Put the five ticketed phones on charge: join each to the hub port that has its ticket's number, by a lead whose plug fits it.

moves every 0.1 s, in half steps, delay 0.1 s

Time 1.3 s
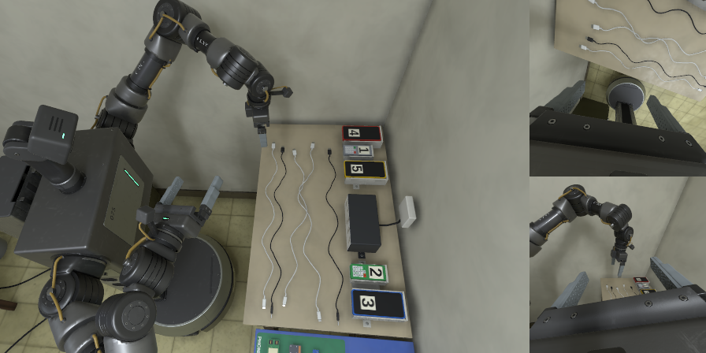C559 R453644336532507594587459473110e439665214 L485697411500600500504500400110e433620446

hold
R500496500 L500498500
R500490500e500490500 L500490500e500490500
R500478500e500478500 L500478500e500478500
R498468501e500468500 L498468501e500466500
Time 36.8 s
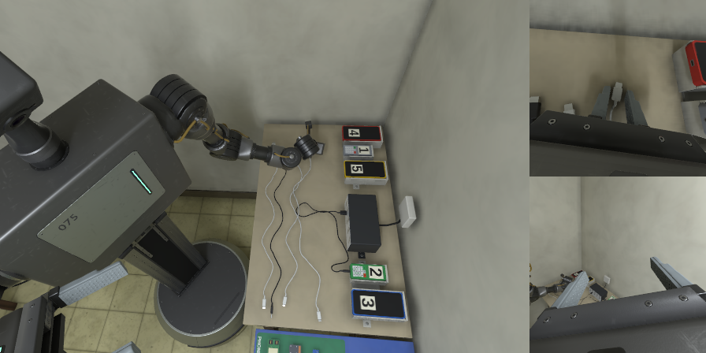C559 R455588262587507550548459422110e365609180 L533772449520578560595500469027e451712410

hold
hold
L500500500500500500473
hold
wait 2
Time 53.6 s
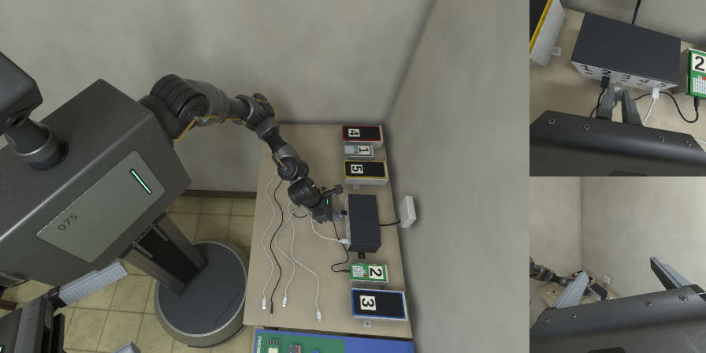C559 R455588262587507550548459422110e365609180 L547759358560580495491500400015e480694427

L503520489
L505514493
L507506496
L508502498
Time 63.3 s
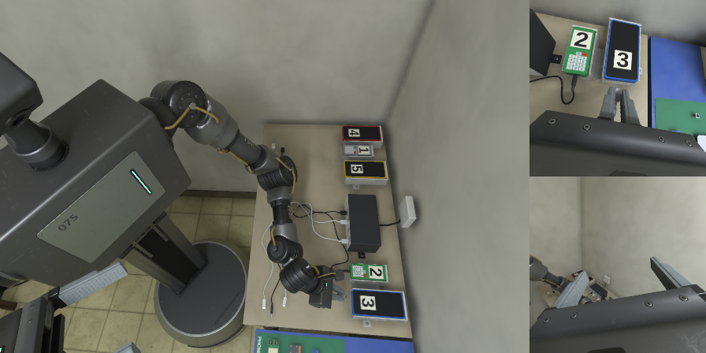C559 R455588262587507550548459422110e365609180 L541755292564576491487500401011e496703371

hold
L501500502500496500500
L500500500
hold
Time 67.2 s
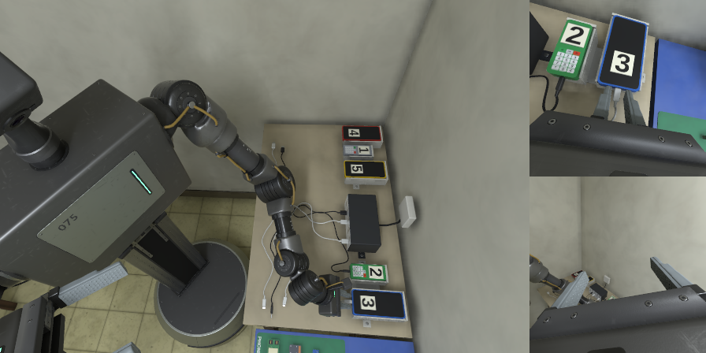C559 R455588262587507550548459422110e365609180 L547762288564576494491500400023e493704364

L486464503500506500500
L479458503499514498500
L471456502500524496500
L463458504499536494500
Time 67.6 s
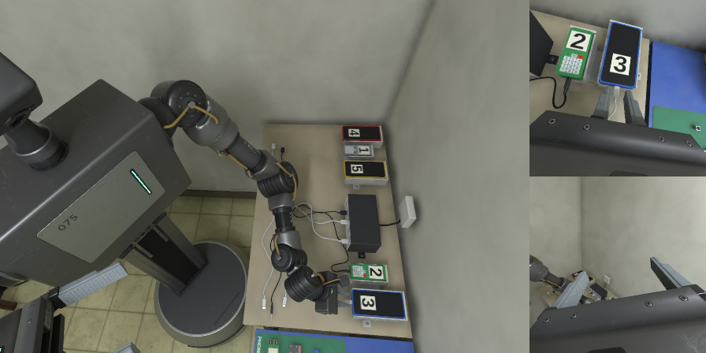C559 R455588262586507550548459422110e365609180 L543755289565576489484500401023e497702371

L460460506498546492500
L454468507498550492500
L451474506498552492500
L448482505496554493500e497490577
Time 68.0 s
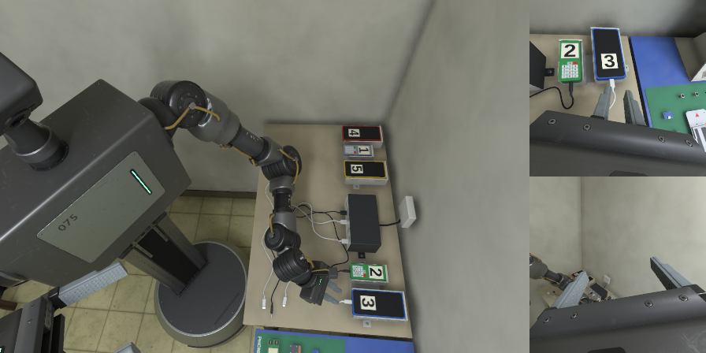C559 R455588262586507550548459422110e365609180 L534747290562572468453501412023e498700386

L447490506494554494500e500484575
L443496508495554496500e506478570
L441500509496552497500e512472560
L440504510500554500500
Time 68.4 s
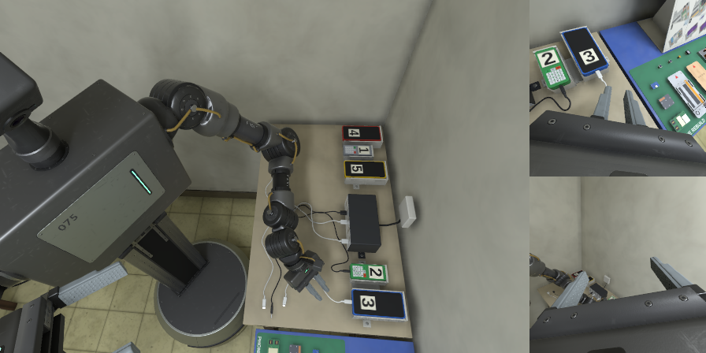C559 R455588262587507550548459422110e365609180 L522745291548568445423501436023e499696400

L440510510504554503500
L440522512508554502500
L443532513511552503500
L447540515514552504500
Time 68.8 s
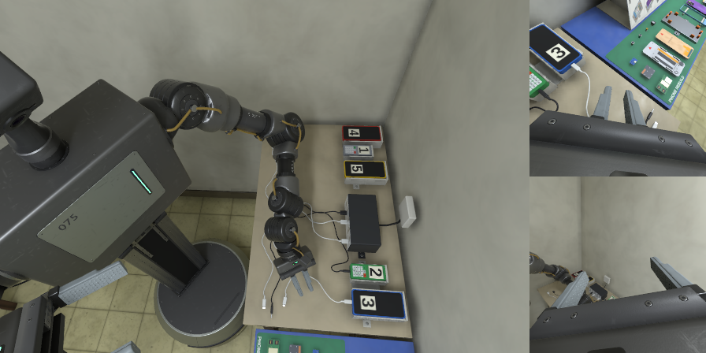C559 R455588262587507550548459422110e365609180 L510748294524571433405503469023e504690405

L449544514515552506500
L455548509515548506500
L462550500512544505500
L472546490508536502500
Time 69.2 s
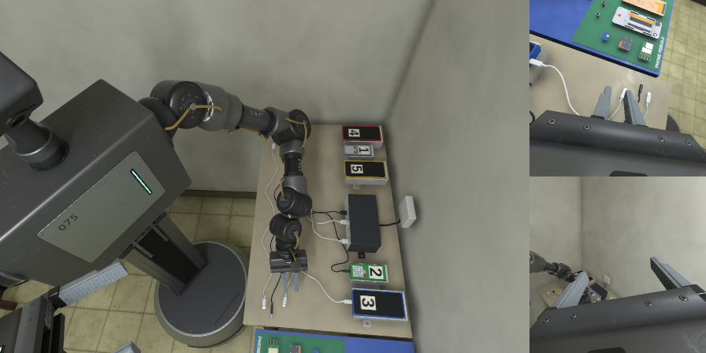C559 R455588262587507550548459422110e365609180 L499757296498577436400501504023e508688401

L482538485505528502500
L491526484503518501500
L494518489502512499500
L497510495
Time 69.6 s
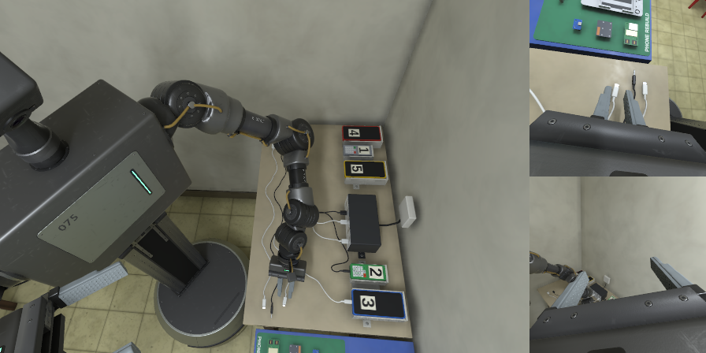C559 R455588262587507550548459422110e365609180 L496764293487579440402500522023e509689395

hold
hold
hold
L500504500
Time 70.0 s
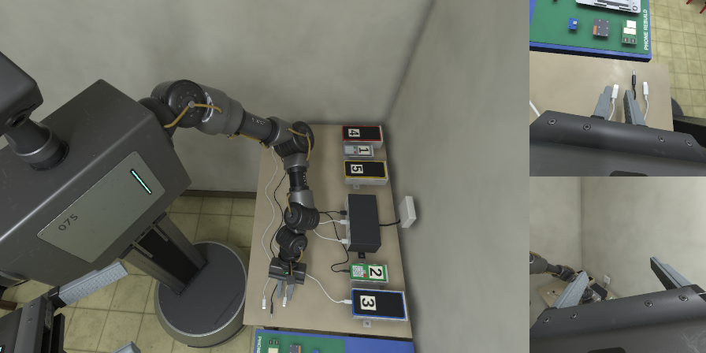C559 R455588262587507550548459422110e365609180 L496765293486579441403501524023e508690394

L499508498
L500516496
L502524495
L500528496
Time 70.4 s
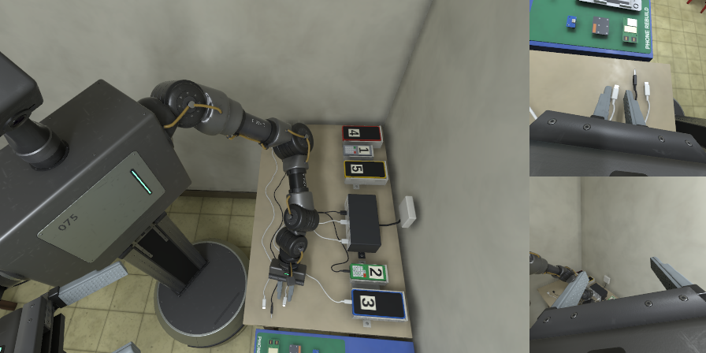C559 R455588262587507550548459422110e365609180 L496768292486579441403500524023e507691393

L500526496
L500520496
L501512497
L502506499
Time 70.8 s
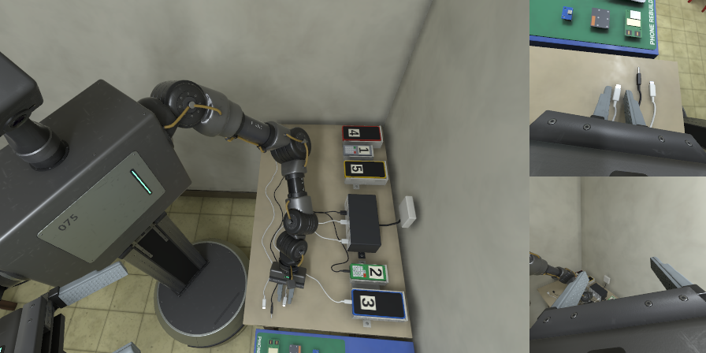C559 R455588262587507550548459422110e365609180 L496772291486579441403500524023e506693391

L500502500
hold
hold
L500500500500500500477
hold
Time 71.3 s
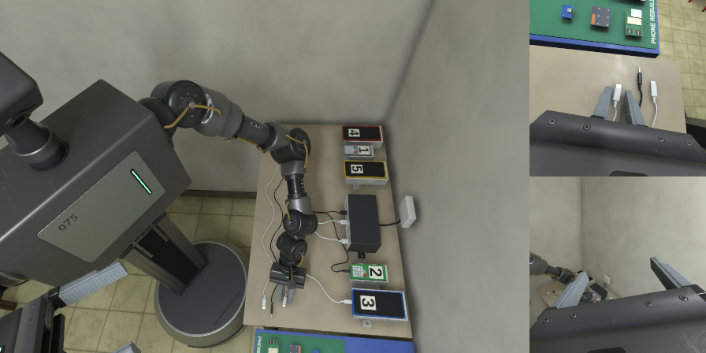C559 R455588262587507550548459422110e365609180 L496773291486579441403501523023e506693391

hold
hold
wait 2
L500496500
L500490500500498500500
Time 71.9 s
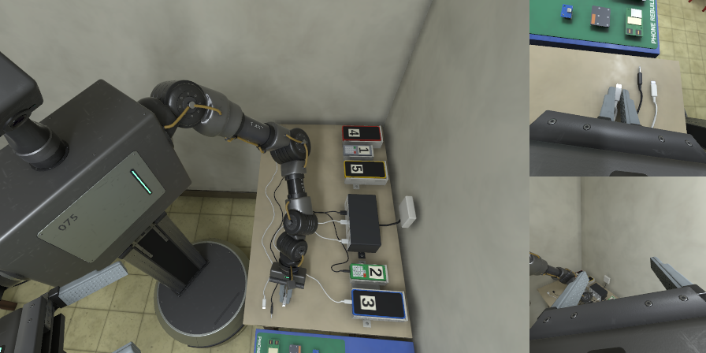C559 R455588262587507550548459422110e365609180 L496773291486579441403501523011e506693391

L504478503500494500500
L505462509500488500500e510484522
L512446521498480501500e510476540
L519432535496472500500
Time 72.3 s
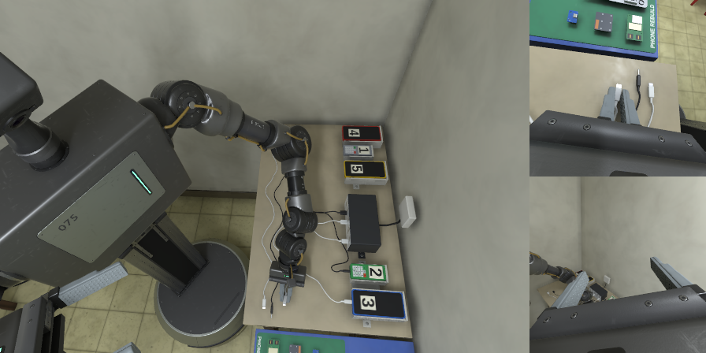C559 R455588262586507550548459422110e365609180 L497767292490579440402501517011e507690395

L529424553491466500500
L535418568486460499500
L543424583481458499500
L549436594481456499500
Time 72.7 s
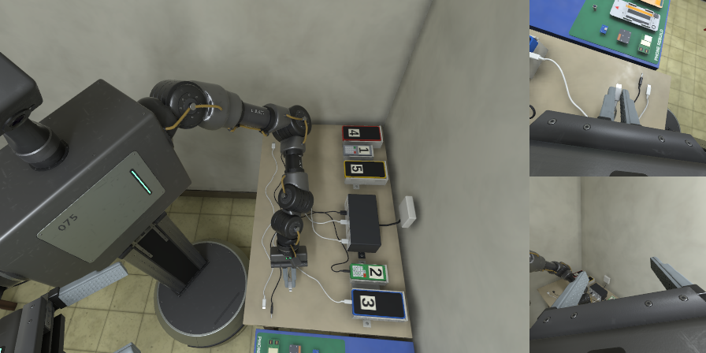C559 R455588262586507550548459422110e365609180 L503751304506575434400501492011e506682415

L555454605485456497500
L557474613492458498500
L558490619496458497500
L558498623499458498500e484434563
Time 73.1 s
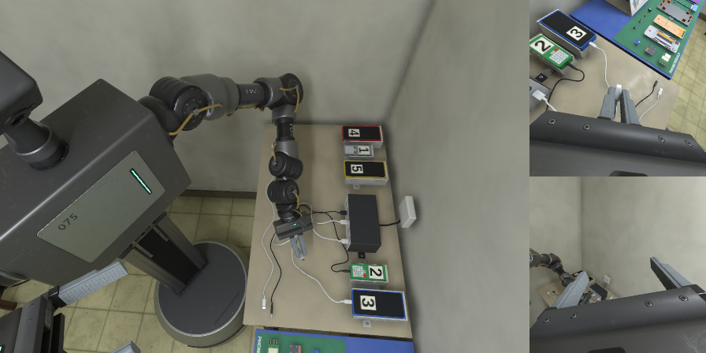C559 R455588262586507550548459422110e365609180 L514742326527569433407500462011e501669435

L557500626499458498500e489434551
L558502628500458500500
L557502626500458500500
L557502626503458501500
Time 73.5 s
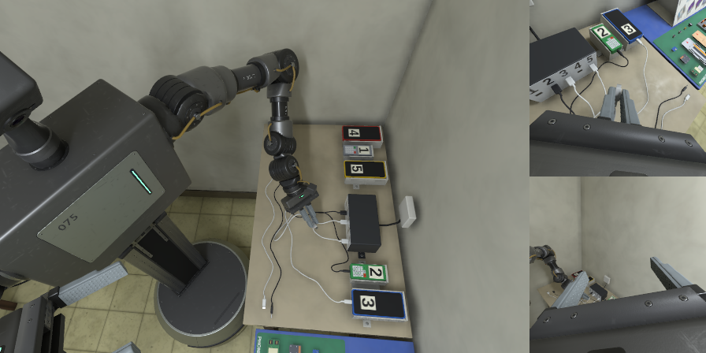C559 R455588262586507550548459422110e365609180 L526742352546569444423499436011e499655444

L556502627504458503500
L557502629504458503500
L557502629504458503500
L556504627504458503500
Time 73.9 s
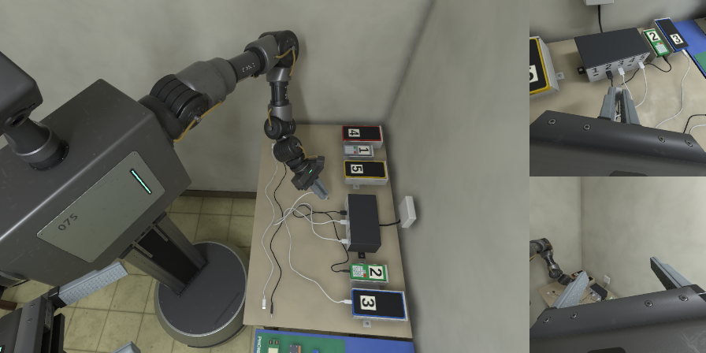C559 R455588262586507550548459422110e365609180 L538743378559571461445499417011e500643447

L551512623503458505500
L544526615505458509500
L539538601506460511500
L533546585504464511500
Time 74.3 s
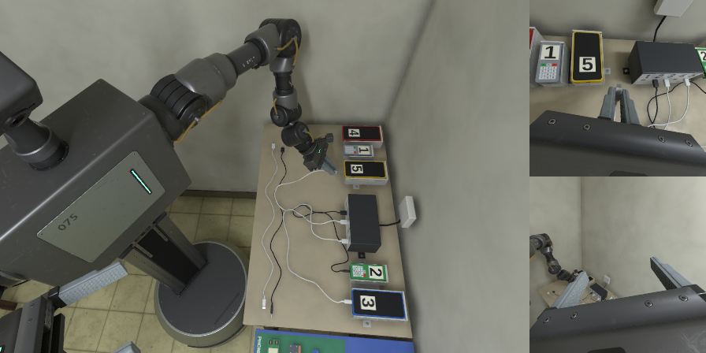C559 R455588262587507550548459422110e365609180 L548746403564574481472500404011e501638447

L523544563503472510500
L514534542502482508500
L505520522501490506500
hold
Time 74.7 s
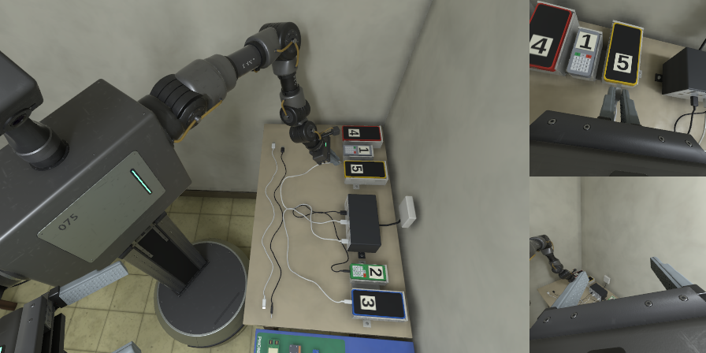C559 R455588262587507550548459422110e365609180 L553755415561579493490500401011e501642447

L501500502
hold
hold
hold
L500508496
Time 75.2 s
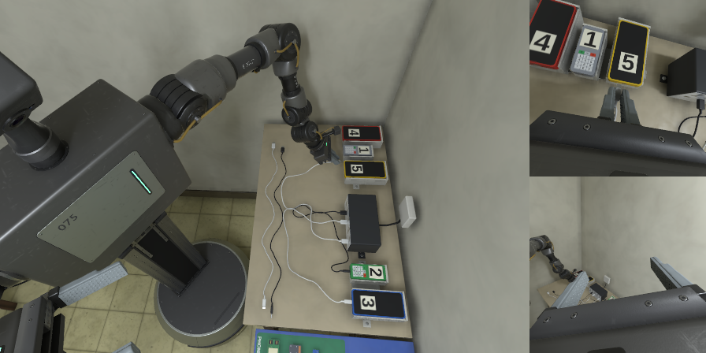C559 R455588262587507550548459422110e365609180 L553755416561579494491500400011e501642447

L500516491
L500524488
L501526486
L502526487
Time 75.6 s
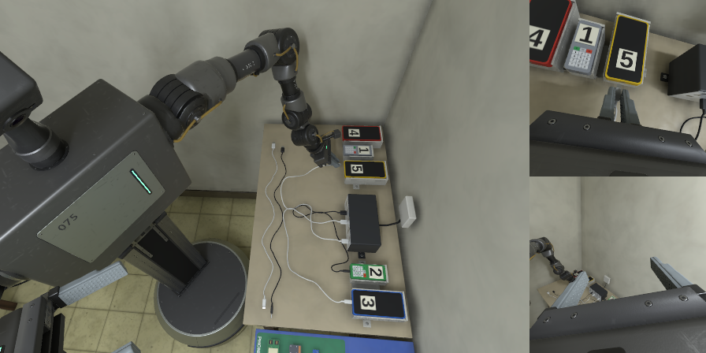C559 R455588262587507550548459422110e365609180 L553759414561579494490500400011e499647447

L503522489
L505514493
L505506497
L506502499
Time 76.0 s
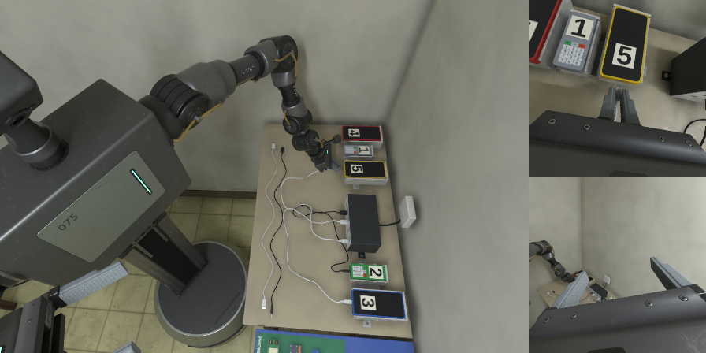C559 R455588262587507550548459422110e365609180 L554763412561579494490500400011e499652446

L509500500
L511500499
L512500498
L515498499
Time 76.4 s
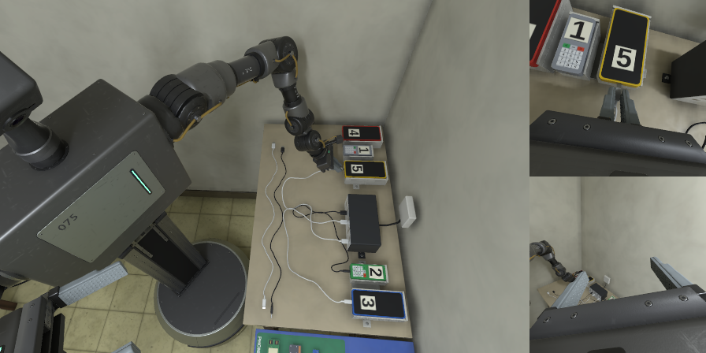C559 R455588262587507550548459422110e365609180 L556763412561579494490500400011e499652445

L520498498
L523498496
L526498497
L524498498500498496500
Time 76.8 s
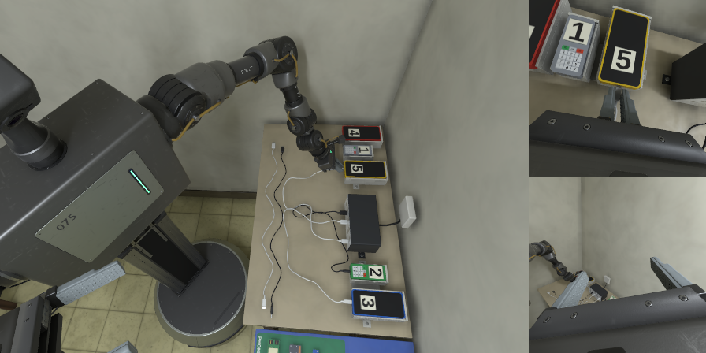C559 R454588263586507550548459422110e365609180 L557763412559580494490500400011e499652445

hold
L517498498
hold
hold
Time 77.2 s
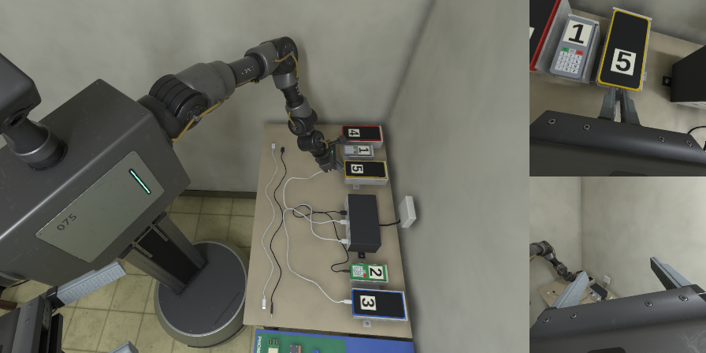C559 R454588262587507550548459422110e365609180 L558763412560580495491500400011e499653445

L512498498
L506498499
L502498499
L499498498
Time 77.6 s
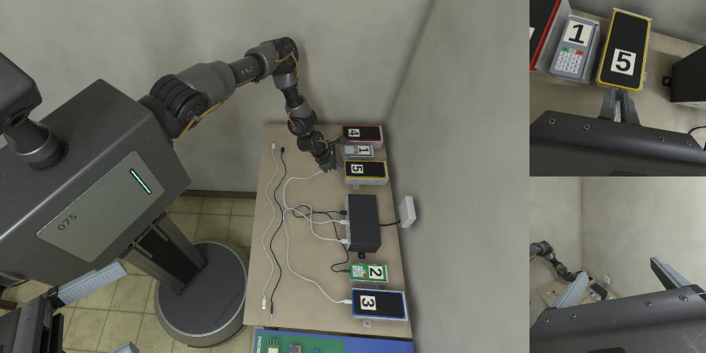C559 R455588262587507550548459422110e365609180 L558763412561579495491500400011e499653445

hold
hold
L500498500
hold
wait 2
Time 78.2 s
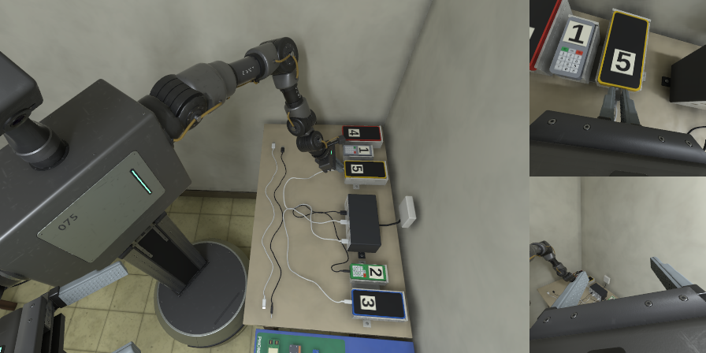C559 R455588262587507550548459422110e365609180 L558763412561579495491500400011e499653445

hold
L498498501
hold
hold
hold
L500498500500500500516
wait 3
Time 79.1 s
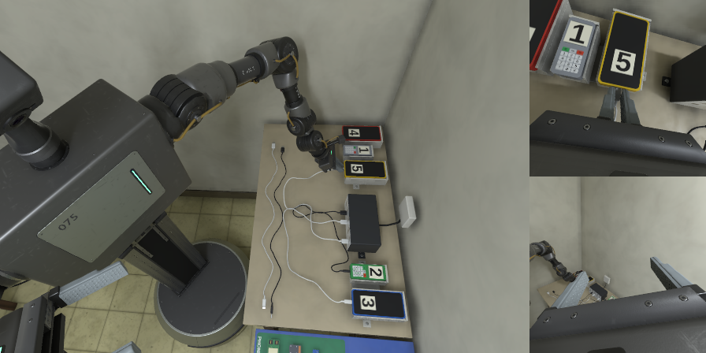C559 R455588262587507550548459422110e365609180 L558763412561579495491500400026e499652445

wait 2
L498498501
L496492500
L491480500
L485466501500498500500
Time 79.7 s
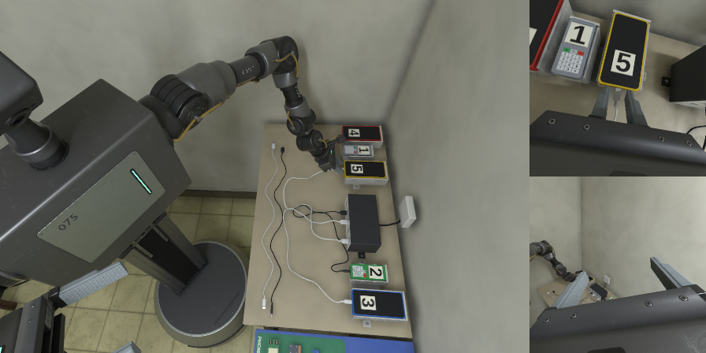C559 R455588262587507550548459422110e365609180 L557762412561579495491500400027e499650446

L477456508501490497500
L466450514500478496500
L457446521501468493500
L447446529501458490500
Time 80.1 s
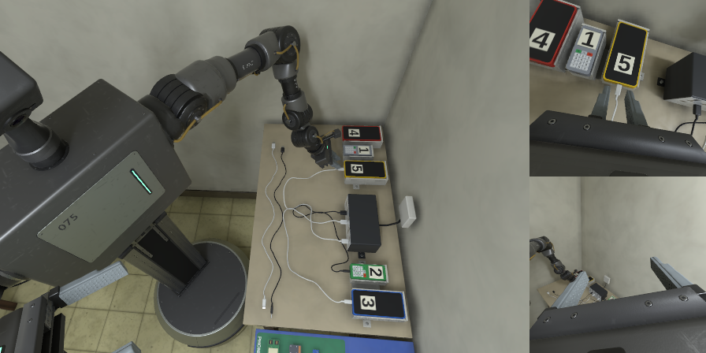C559 R455588262587507550548459422110e365609180 L552752414563578501502500400027e501640447

L439454534502450487500
L433466536502446487500
L439478534503452489500
L453490526503464494500
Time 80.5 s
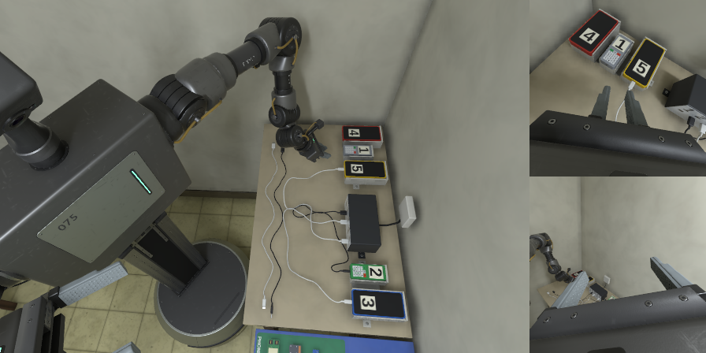C559 R455588262587507550548459422110e365609180 L539743421564572525536500407027e501638448

L461498521503472496500
L464504517501474497500
L466504512501476497500
L470508500500482500500e478532510
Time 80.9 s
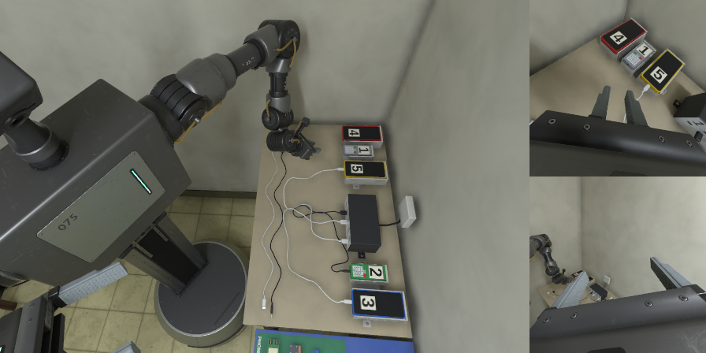C559 R455588262587507550548459422110e365609180 L531743425560570538554499416027e500641448

L475506500499486503500e455544522
L480496518502484499500e431550533
L479496525502484499500
L479500520502486499500
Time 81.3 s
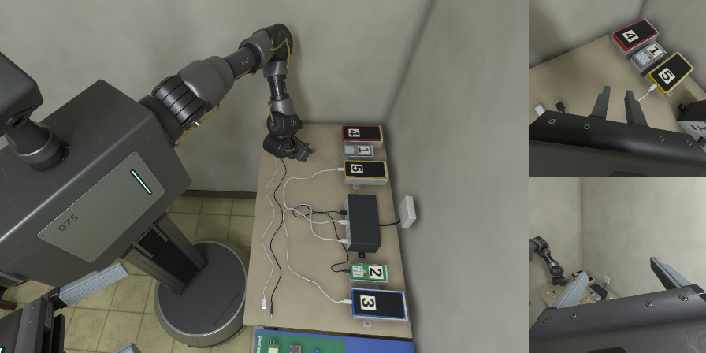C559 R455588262586507550548459422110e365609180 L526743426556570545563499422027e489649453

L481500515502486499500
L482500512502486499500
L481500511500486500500
L472504511498480501500
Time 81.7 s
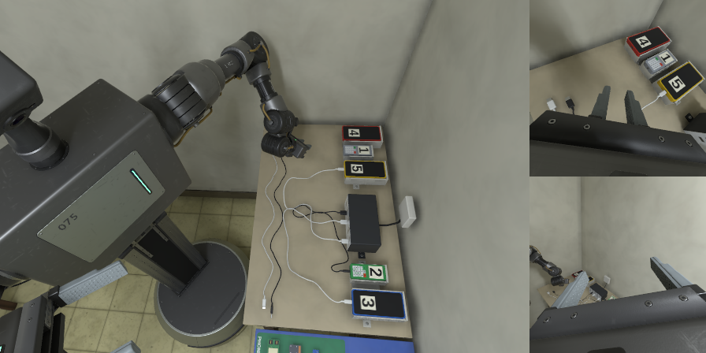C559 R455588263586507550548459422110e365609180 L522743429551570550570500429027e470661458

L451518520496466502500
L435532527493454504500
L429544528487450505500
L432554526485450506500
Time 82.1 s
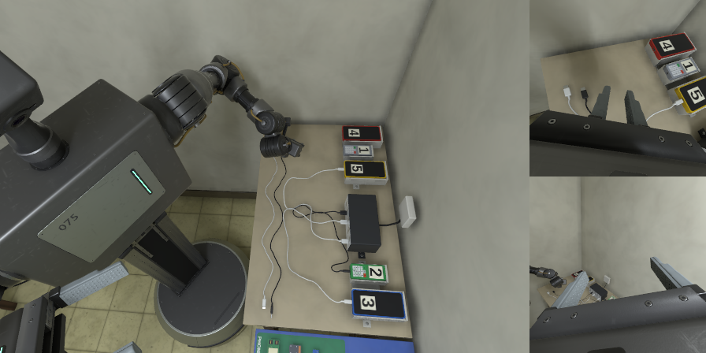C559 R455588263586507550548459422110e365609180 L511748434535573558586499450027e439683449

L444558526487452505500
L459554525491458505500
L473548526495468503500
L487540526498476501500
